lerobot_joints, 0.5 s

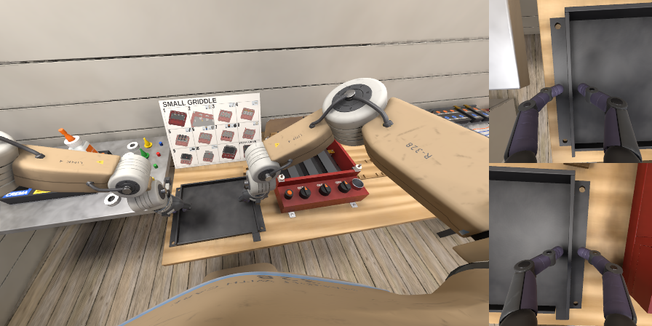R joints 90 -2 -127 93 -54 -17 -86, 386 -90 865, 26 0 -97, 0 -100 0, 23, tips 0 -20 146, 0 19 147. L joints 87 22 -123 105 -54 -27 -100, 384 195 864, 26 -1 -97, 0 -100 1, 22, tips 0 20 146, 0 -19 147. Torso joints 592. Base. Camera 94 -10 1456, 63 -10 -77, -15 -99 0
{"right_j1.pos": 89.9, "right_j2.pos": -1.9, "right_j3.pos": -127.5, "right_j4.pos": 92.9, "right_j5.pos": -53.6, "right_j6.pos": -17.3, "right_j7.pos": -85.9, "right_grip.pos": 18, "right_thumb_x.pos": 0.0, "right_thumb_y.pos": -19.9, "right_thumb_z.pos": 145.8, "right_index_x.pos": 0.0, "right_index_y.pos": 19.3, "right_index_z.pos": 146.9, "left_j1.pos": 86.8, "left_j2.pos": 21.6, "left_j3.pos": -122.9, "left_j4.pos": 104.9, "left_j5.pos": -54.3, "left_j6.pos": -26.6, "left_j7.pos": -100.2, "left_grip.pos": 18, "left_thumb_x.pos": 0.0, "left_thumb_y.pos": 19.9, "left_thumb_z.pos": 145.8, "left_index_x.pos": 0.0, "left_index_y.pos": -19.1, "left_index_z.pos": 146.6, "t1.pos": 591.5, "forward.pos": 0.0, "left.pos": 0.0, "turn_left.pos": 0.0}

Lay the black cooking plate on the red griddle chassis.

{"right_j1.pos": 89.8, "right_j2.pos": -2.1, "right_j3.pos": -127.5, "right_j4.pos": 93.2, "right_j5.pos": -53.9, "right_j6.pos": -17.9, "right_j7.pos": -85.4, "right_grip.pos": 10, "right_thumb_x.pos": 0.0, "right_thumb_y.pos": -15.9, "right_thumb_z.pos": 145.8, "right_index_x.pos": 0.0, "right_index_y.pos": 13.3, "right_index_z.pos": 146.9, "left_j1.pos": 86.8, "left_j2.pos": 21.7, "left_j3.pos": -122.9, "left_j4.pos": 105.0, "left_j5.pos": -54.3, "left_j6.pos": -26.7, "left_j7.pos": -100.2, "left_grip.pos": 10, "left_thumb_x.pos": 0.0, "left_thumb_y.pos": 15.9, "left_thumb_z.pos": 145.8, "left_index_x.pos": 0.0, "left_index_y.pos": -14.1, "left_index_z.pos": 146.6, "t1.pos": 591.6, "forward.pos": -0.1, "left.pos": 0.2, "turn_left.pos": 0.0}
